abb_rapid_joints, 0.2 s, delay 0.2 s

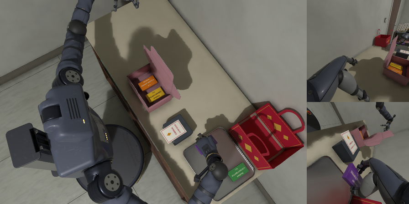R joints 50 58 -44 101 100 -67 -80, 541 -232 904, 44 10 -89, -19 98 1, 46, tips 15 15 124, 23 76 125, 6 76 125, -10 41 57, -22 42 52. L joints 48 65 4 48 99 -109 -32, 463 570 1029, -8 -59 -81, -91 37 -18, 96, tips 15 12 123, 23 -106 124, 6 -106 125, -10 -40 66, -21 -39 59. Torso joints 628. Base. Camera 235 -282 2054, 13 29 -95, 91 -41 0
T_ROB_R: MoveAbsJ [50.0,58.1,-44.4,100.8,100.2,-67.4,-80.4], vmax, fine, tool0;
T_ROB_R: g_MoveTo 46.4;
T_ROB_R: Set_thumb [15.3,14.9,124.2];
T_ROB_R: Set_index [23.3,76.4,125.1];
T_ROB_R: Set_middle [5.8,76.1,125.2];
T_ROB_R: Set_ring [-9.6,41.3,56.9];
T_ROB_R: Set_little [-21.7,41.5,51.6];
T_ROB_L: MoveAbsJ [48.1,65.4,3.6,48.0,99.3,-108.5,-31.8], vmax, fine, tool0;
T_ROB_L: g_MoveTo 96.0;
T_ROB_L: Set_thumb [15.1,12.3,123.0];
T_ROB_L: Set_index [23.2,-105.5,124.3];
T_ROB_L: Set_middle [6.1,-106.2,125.3];
T_ROB_L: Set_ring [-9.7,-40.3,65.8];
T_ROB_L: Set_little [-20.8,-39.4,59.4];
Set_torso [628.1];
Set_base [0.0,0.0,0.0];

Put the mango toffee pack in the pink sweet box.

T_ROB_R: MoveAbsJ [48.1,56.6,-47.9,120.7,86.8,-61.4,-57.2], vmax, fine, tool0;
T_ROB_R: g_MoveTo 31.9;
T_ROB_R: Set_thumb [15.3,35.8,120.2];
T_ROB_R: Set_index [22.4,65.4,123.2];
T_ROB_R: Set_middle [6.4,65.1,122.0];
T_ROB_R: Set_ring [-10.6,42.2,56.0];
T_ROB_R: Set_little [-21.7,41.4,50.7];
T_ROB_L: MoveAbsJ [48.2,65.3,3.5,47.9,99.2,-108.5,-31.9], vmax, fine, tool0;
T_ROB_L: Set_thumb [15.0,12.0,123.1];
T_ROB_L: Set_index [23.1,-105.7,124.2];
T_ROB_L: Set_middle [6.2,-106.2,125.3];
T_ROB_L: Set_ring [-9.8,-40.4,65.7];
T_ROB_L: Set_little [-20.6,-39.5,59.5];
